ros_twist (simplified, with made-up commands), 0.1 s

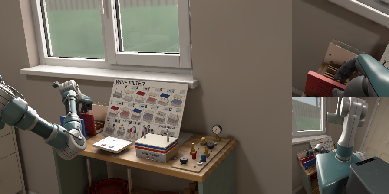R 523 181 121, 2 32 -95, 93 35 14, 16, tips 15 31 124, 24 62 125, 6 62 125, -10 40 66, -22 39 59. Base. Camera -225 -1524 701, 54 80 -27, 82 -57 -7

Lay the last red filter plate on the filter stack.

twist: {linear: {x: -0.004, y: 0.003, z: -0.027}, angular: {x: 0.00, y: 0.00, z: 0.00}}
gripper: {position: 0.016}
thumb: {thumb_x: 0.000, thumb_y: 0.000, thumb_z: 0.000}
index: {index_x: 0.000, index_y: 0.000, index_z: 0.000}
middle: {middle_x: 0.000, middle_y: 0.000, middle_z: 0.000}
ring: {ring_x: 0.000, ring_y: 0.000, ring_z: 0.000}
little: {little_x: 0.000, little_y: 0.000, little_z: 0.000}
cmd_vel: {linear: {x: 0.000, y: 0.000}, angular: {z: 0.00}}
